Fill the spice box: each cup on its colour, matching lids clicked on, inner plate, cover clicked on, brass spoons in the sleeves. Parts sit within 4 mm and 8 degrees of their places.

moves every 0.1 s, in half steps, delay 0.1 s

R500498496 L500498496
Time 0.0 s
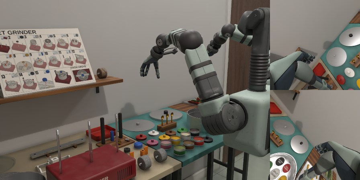C513 R595558622499600500436499577080t513490603i518589604m503590605r489590602e670524580 L518559579500600500564500423081t513510603i518411604m503411605r489410602e550514491

Rm500499500
Ri498500500m500484499r500491501
Ri496500500m500463488r500464495 L501500498
Ri496500500m501452468r502446473
Ri497500500m502463463r502456456
Rm502483472r502479460
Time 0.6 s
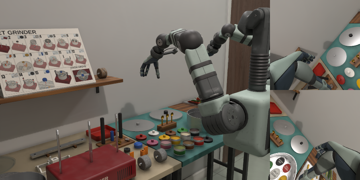C513 R595558622499600500436500577065t513490603i514589604m504546586r490544589e670524580 L519559579500600500564500423081t513510603i518411604m503411605r489410602e550514491

Rm501496487
Rm500499494
Rm500500496r500500497 L500498496
R495504491500496500500t500503501i500497501 L499496482
R488514479500492500500t500507501i500493501 L499490462
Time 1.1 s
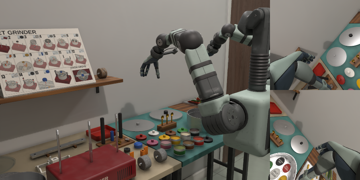C513 R595558622499600500436500577060t513489603i513589604m505537563r491534556e670524580 L519559579500600500564500423081t513510603i518411604m503411605r489410602e550514491

R477528459500484500500t500510501i500490501 L502484433
R465542438502476501500t500506500i500493500 L501476406
R458554424500470500500t500505500i500495500 L500474388e481488401
R453558419500468500500t500506501i500493501 L502478384e467500399
R451562419500468500500t500519500i500481500m500500497r500500498 L502482384e449516404
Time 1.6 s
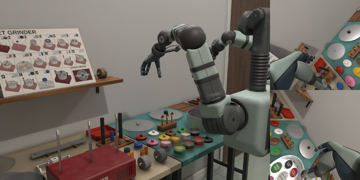C513 R587569609500600500422500563045t513499604i513578605m505537563r491534556e671527582 L519554558500600501564501423081t513510603i518411604m503411605r489410602e548510473

R450560420500468500500t500501500i500501500m500500499r501500500 L499486385e436532414
R452562421500466500500m500500501 L500490384e432544418
R452558421499466502500m500500502r500500501 L502494389e441548431
R466544439499476502500m500500501 L502498422e461534456
R485520469500488500500
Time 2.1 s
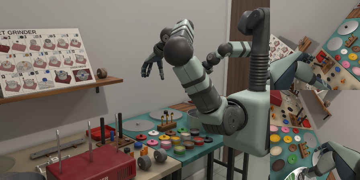C513 R574585589500600500407500538042t513502605i513577605m505537563r492534556e666530587 L519552530500600501564501423081t513510603i518411604m503411605r489410602e533518450

L502498496
hold
R504500502
hold
L502500496
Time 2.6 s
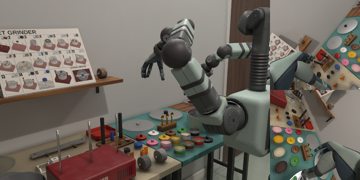C513 R573586587500600501406500535043t513501605i513577605m505537563r492534556e664530587 L519552528500600500564500423081t513510603i518411604m503411605r489410602e531520448

L503500497
hold
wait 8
R503498499
hold
hold
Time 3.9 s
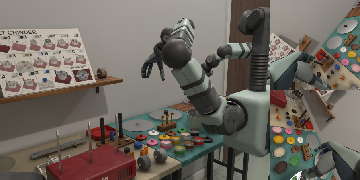C513 R573586587500600501406500535043t513501605i513577605m505537563r492534556e664530587 L519552528500600500564500423081t513510603i518411604m503411605r489410602e531520448

R502498496
hold
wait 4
R497518492
R492538483
R486562474
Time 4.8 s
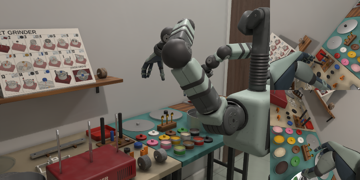C513 R573588586500600501406500535043t513501605i513577605m505537563r492534556e663530587 L519552528500600500564500423081t513510603i518411604m503411605r489410602e531520448

R480576467
R479584464
R479584464e441524519
R479582464499500502500
R479584464
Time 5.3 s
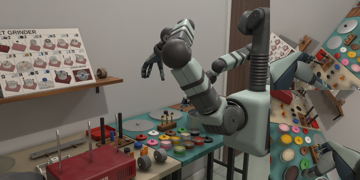C513 R567608578500600501406500535043t513501605i513577605m505537563r492534556e652533591 L519552528500600500564500423081t513510603i518411604m503411605r489410602e531520448

R479584464
R481584465
R484580468
R488572477
R495554487
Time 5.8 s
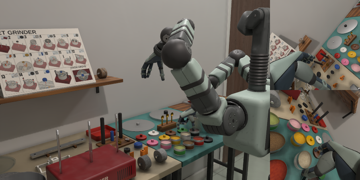C513 R562630570500600500406500535043t513501605i513577605m505537563r492534556e633541593 L519552528500600500564500423081t513510603i518411604m503411605r489410602e531520448

R500540496e478534510
R501518498
R503506499
hold
hold
Rt500503500i500496500
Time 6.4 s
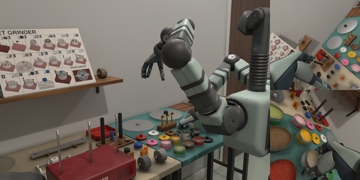C513 R561637569499600500406499535043t513501605i513577605m505537563r492534556e627547594 L519552528500600500564500423081t513510603i518411604m503411605r489410602e531520448

Rt500504500i500495500
Rt500504500
Rt500504500i500495500
Rt500504500i500495500
hold
Rt500499500i500499500
Rt500505500i500494500m500500499r500500499
Rt500512499i500488499m500500497r500500497
Rt501517499i501484498
Rm500500497
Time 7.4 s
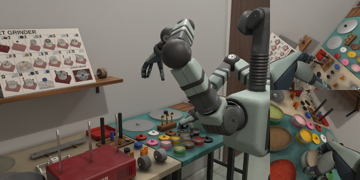C513 R561637569499600500406499535033t513507604i513569605m505537561r492534554e627547594 L519552528500600500564500423081t513510603i518411604m503411605r489410602e531520448

Rt501517498i502483497m500500497r500500498
Rr500500498
Rm500500497r500500498
Ri501484498r500500498
R503486499
R503466499m500500498r500500498
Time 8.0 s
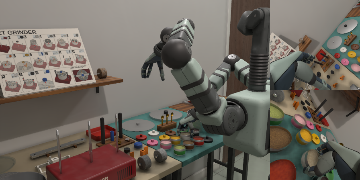C513 R561637569499600500406499535032t513507604i513568605m505537556r492534551e627547594 L519552528500600500564500423081t513510603i518411604m503411605r489410602e531520448

R505438504
R511412514
R526404529500504500500m500501498r500501498
R544412548500512500500e590468499
R558436566500518500500
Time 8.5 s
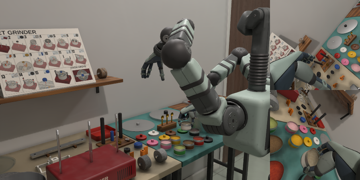C513 R563621572499600500407499536032t513508604i513568605m505537554r492534548e638537591 L519552528500600500564500423081t513510603i518411604m503411605r489410602e531520448

R567462579500522500500
R571484585501524498500r500501500
R573494586501524498500
R573498586500524500500
R573500586500524500500e582542509
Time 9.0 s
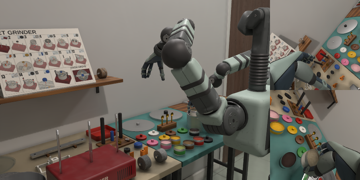C513 R580612592500600501415500553032t513508604i513568605m505538553r492536547e662538594 L519552528500600500564500423081t513510603i518411604m503411605r489410602e531520448

R569502580500524500500
R561506569501520498500
R546508554501514498500
R530510536
R516508518
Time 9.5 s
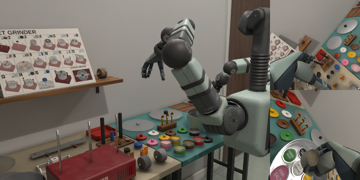C513 R596613612500600500427500568032t513508604i513568605m505538553r492536547e680547594 L520552528500600500564500423081t513510603i518411604m503411605r489410602e531520448

R506504505
R503500499
hold
hold
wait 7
R504522500
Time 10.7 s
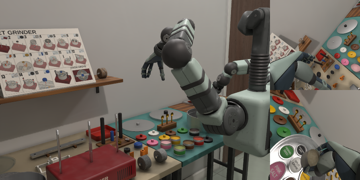C513 R598614614500600500427500568032t513508604i513568605m505538553r492536547e682549595 L519552528500600500564500423081t513510603i518411604m503411605r489410602e531520448

R509548500
R509568500
R505572498
R501560498
R501542498
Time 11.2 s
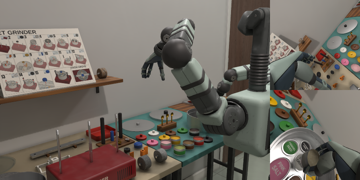C513 R600627615500600500427500568032t513508604i513568605m505538553r492536547e682555597 L520552528500600500564500423081t513510603i518411604m503411605r489410602e531520448

R501530498
R502524496
hold
R501502498
hold
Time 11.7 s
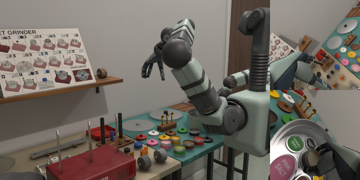C513 R600635615500600500427500568032t513508604i513569605m505538553r492536547e680558599 L519552528500600500564500423081t513510603i518411604m503411605r489410602e531520448

hold
Rt500508499i500491499
R501500498t501500500i500499500
Rt500499500i500501500
hold
Rt500499500i501501500
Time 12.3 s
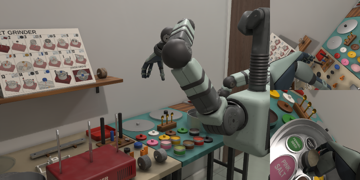C513 R600635615500600500427500568035t513507604i513571605m505538553r492536547e680558599 L519552528500600500564500423081t513510603i518411604m503411605r489410602e531520448

Rt500499500i500501500
Rt500496500i500505500
Rm500499504r500499504
Rt500498500i500503500m500498506r500498505
Rm500499507r500498506
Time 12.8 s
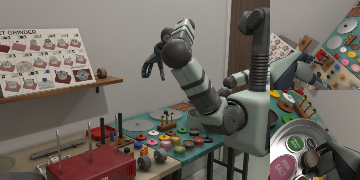C513 R600635615500600500427500568040t513503604i513575605m505537555r492535549e680558599 L519552528500600500564500423081t513510603i518411604m503411605r489410602e531520448

Rm500500505r500499505
R501498498m500500504
R501484498m500500502
R501462498e504494495
R494436493t500498500i500502500e504478491
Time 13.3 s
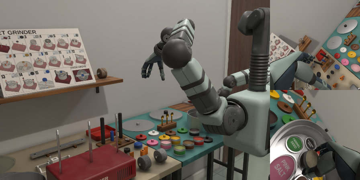C513 R600633615500600500427500568040t513503604i513575605m505536562r492534555e680557598 L519552528500600500564500423081t513510603i518411604m503411605r489410602e531520448

R484414482
R465412462502496501500
R442436439500486500500
R427466423500480500500
R419486417500480500500m500500501
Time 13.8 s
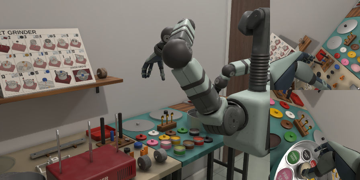C513 R591616605500600500423500564042t513502604i513577605m505536562r492534555e676547596 L520552528500600500564500423081t513510603i518411604m503411605r489410602e531520448

R418496414500482500500e401462497
R421500413500482500500
R423498414499482502500
R421498413499482502500
R420498415500482500500
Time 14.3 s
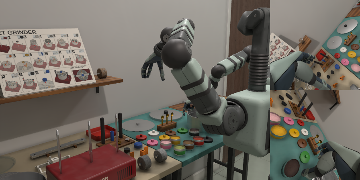C513 R570615583500600500414500550043t513501604i513577605m505536563r492534555e651536593 L519552528500600500564500423081t513510603i518411604m503411605r489410602e531520448

R420498415500480500500e404492470
R422498416499480502500e411500468
R421500418499482502500e414502463
R421500418500482500500e415504455
R422502416500482500500e419510452
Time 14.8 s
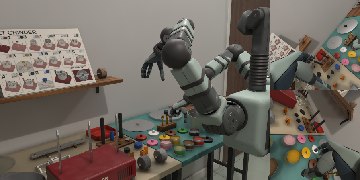C513 R549615562500600500406500535043t513501604i513577605m505536563r492534555e626533584 L519552528500600500564500423081t513510603i518411604m503411605r489410602e531520448

R430510422499482502500
R441526436499486502500
R460534458501490503500
R479534477
R494524493
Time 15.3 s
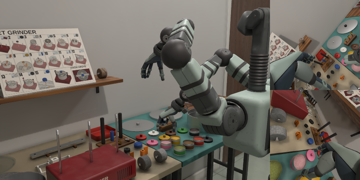C513 R533621545500600501403500523043t513501604i513577605m505536563r492534555e608537573 L519552528500600500564500423081t513510603i518411604m503411605r489410602e531520448

R503512499
hold
hold
hold
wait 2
R504498502
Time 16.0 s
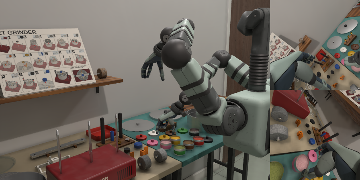C513 R533623545499600500403499523043t513501604i513577605m505536563r492534555e606539572 L519552528500600500564500423081t513510603i518411604m503411605r489410602e531520448

hold
hold
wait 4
R504516500
R505536498
R505552498
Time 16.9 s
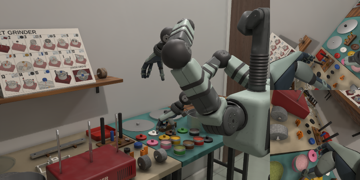C513 R533624545499600500403499523043t513501604i513577605m505536563r492534555e606540573 L519552528500600500564500423081t513510603i518411604m503411605r489410602e531520448

R503554497
R503544499
R503532499500500500500
R504514500
R504504500
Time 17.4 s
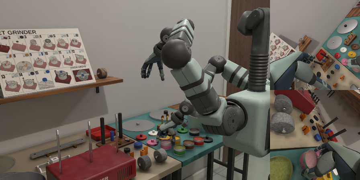C513 R533636545499600500403499523043t513501604i513577605m505536563r492534555e601546573 L519552528500600500564500423081t513510603i518411604m503411605r489410602e531520448

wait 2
Rt500502500i500498500
Rt500505500i500495500
Rt500505500
Rt500505500i500495500
Rt500504500i500495500
Rt500504500
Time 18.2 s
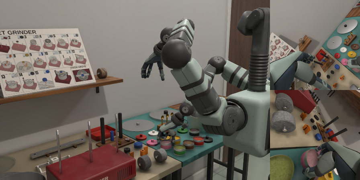C513 R533637545499600500403499523035t513506604i513572605m505536563r492534555e601547573 L519552528500600500564500423081t513510603i518411604m503411605r489410602e531520448

Rt500501500i500498500
Rt500507500i500492500m500500498r500500499
Rt501513500i501486499m500500497r500500497
Rt501516499i501484498
Rt501517498i501483498m500500497
Rt501517498m500500497r500500498
Rr500500498
Rm500500497r500500498
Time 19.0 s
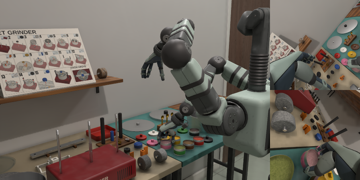C513 R533637545499600500403499523032t513508605i512569605m505536558r492534552e601547573 L519552528500600500564500423081t513510603i518411604m503411605r489410602e531520448

hold
R503494499m500500497r500501498
R503478499
R502454501e516480503
R506424505t500517498m500501498r500501498e531462505
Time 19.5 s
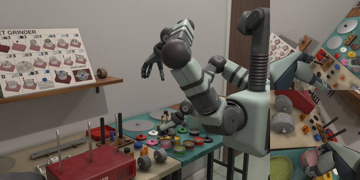C513 R533634545500600500403499523032t513508605i512569605m505536554r492535549e602546573 L519552528500600500564500423081t513510603i518411604m503411605r489410602e531520448

R516404509e545448507
R532402521
R550412536500498500500
R569434551500496500500
R580458561498494499500
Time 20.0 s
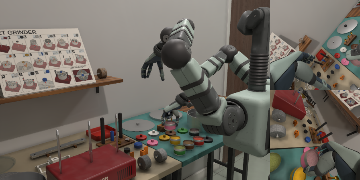C513 R540612550499600501403499522032t512508605i512569605m505537553r492535547e615534576 L519552528500600500564500423081t513510603i518411604m503411605r489410602e531520448

R588480567
R591494566500496500500e605514554
R591498566500496500500e608524551
R589498565501494498500e612530544
R590498567
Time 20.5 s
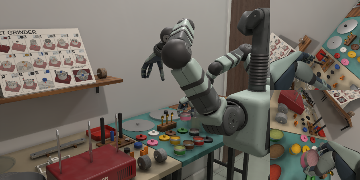C513 R563608568499600500402499518032t512508605i512569605m505537553r492535547e643534590 L519552528500600500564500423081t513510603i518411604m503411605r489410602e531520448

R591500566500496500500
R589500565500496500500
R589500565500494500500
R588500567
R587502564500496500500
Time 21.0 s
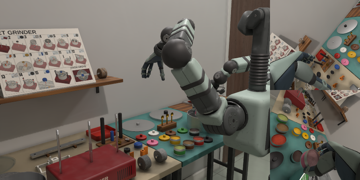C513 R586608585499600500401499514032t512508605i512569605m505537553r492535547e674545595 L519552528500600500564500423081t513510603i518411604m503411605r489410602e531520448

R577508557501496498500
R563512546501496498500
R542516532
R525516518
R510510507
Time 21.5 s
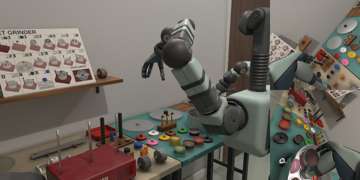C513 R602612598499600500401499511031t512509604i512569605m505537553r492535547e694559592 L520552528500600500564500423081t513510603i518411604m503411605r489410602e531520448

R503504499
hold
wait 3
R499498497
R497496497
hold
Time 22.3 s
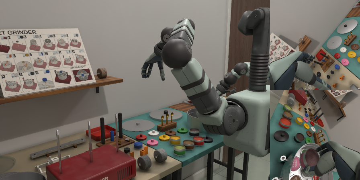C513 R603613598500600500401500511031t512509604i512569605m505537553r492535547e695561592 L520552528500600500564500423081t513510603i518411604m503411605r489410602e531520448

hold
hold
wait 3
R503516499
R504536500
R504558500
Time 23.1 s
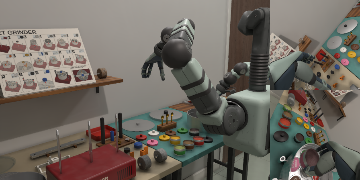C513 R603613598500600500401500511031t512509604i512569605m505537553r492535547e694561592 L519552528500600500564500423081t513510603i518411604m503411605r489410602e531520448

R503568499
R501564498
R502554496
R502538496
R501528498
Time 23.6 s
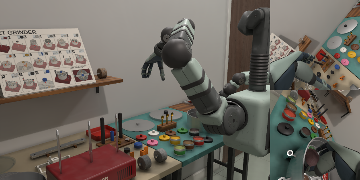C513 R603629599500600500401500511031t512509604i512569605m505537553r492535547e694566593 L519552528500600500564500423081t513510603i518411604m503411605r489410602e531520448

R501520498
R501516498
R499510497
Rt501515498i502484498r500501500
hold
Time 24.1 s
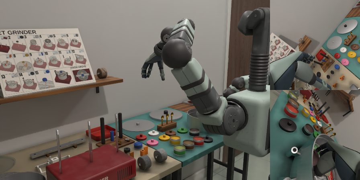C513 R603635599500600500401500511031t512509604i512569605m505537553r492535547e694567594 L519552528500600500564500423081t513510603i518411604m503411605r489410602e531520448

hold
Rt501507500i501492500
Rt500499500i499500500r500499500
hold
Rt500499500i499500500
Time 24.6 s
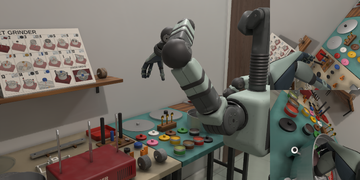C513 R603635599500600500401500511032t511509604i512570606m505537553r492536547e694567594 L519552528500600500564500423081t513510603i518411604m503411605r489410602e531520448

Rt500499500i501500500
Rt500498500i501500500
Rt500495500i501504500
Rt501496500m500499504r500499504
Rm500500505
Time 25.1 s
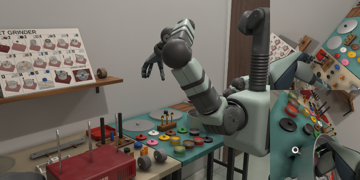C513 R603635599500600500401500511036t511506604i512573606m505537553r492535547e694567594 L519552528500600500564500423081t513510603i518411604m503411605r489410602e531520448

Rm500500505r500500506
Rt501500500m500500505r500499505
R501496498m500500505
R501486498
R501468498m500500502r500500501
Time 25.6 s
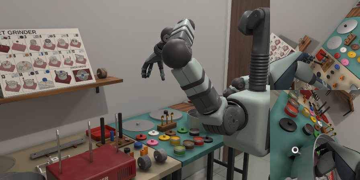C513 R603635599500600500401500511040t512503604i512575606m505537560r492534554e694567594 L519552528500600500564500423081t513510603i518411604m503411605r489410602e531520448

R495440496e503488497
R489414491
R475404478502496501500t500498500i500502500
R455410464505492502500
R436432451507486503500
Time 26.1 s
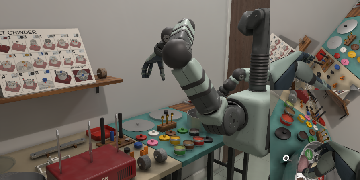C513 R601619597499600501401499510040t512503604i512576606m505537562r492534555e693562593 L520552528500600500564500423081t513510603i518411604m503411605r489410602e531520448

R422456440510482502500
R413476434512480503500
R412492432513480506500
R412498432512482508500e394460507
R414498432511482505500e390466501
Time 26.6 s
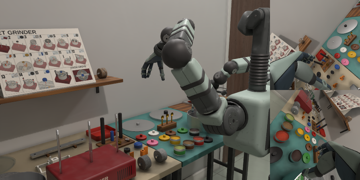C513 R581608582496599510400496495042t512502604i512577606m505537562r492534555e672544595 L519552528500600500564500423081t513510603i518411604m503411605r489410602e531520448

R412500432511482505500
R412502432511480505500
R416512433511480505500
R419526437513480506500
R434544448510484507500
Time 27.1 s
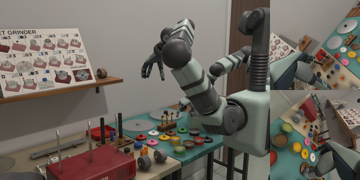C513 R558609565490598518403494478042t512502604i512577606m505537562r492534555e643536592 L519552528500600500564500423081t513510603i518411604m503411605r489410602e531520448

R453556463505492504500e423532496
R476554480e448536503
R493540492
R501524498
hold
